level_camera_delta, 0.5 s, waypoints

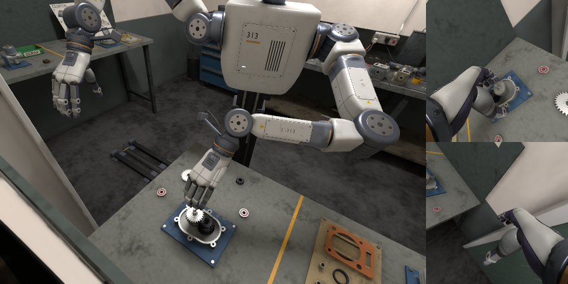R -346 336 525, 0 100 0, -18 0 -98, 96, tips 15 -12 123, 21 106 124, 4 106 125, -13 107 122, -28 104 102. L -1 490 343, -1 100 -1, 65 1 76, 71, tips 15 -4 124, 21 -90 125, 4 -90 125, -12 -90 122, -27 -90 109. Base. Camera 607, 4 66 75, 100 -7 0

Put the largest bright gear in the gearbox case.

R500500500 L454563636501520498501t500500500i500500500m500500500r500499500l500499500 B500500500
